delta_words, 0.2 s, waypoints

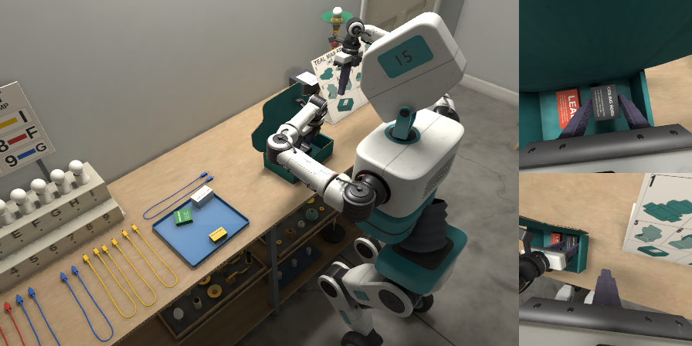R 285 895 1392, -13 98 -12, 70 18 69, 0. L 116 1087 1276, -19 96 19, 71 0 71, 64. Base. Camera 1858, -4 69 72, 100 6 0

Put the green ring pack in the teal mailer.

R open 1 L left 1 up 44 near 1 tipaway 0 B500500500
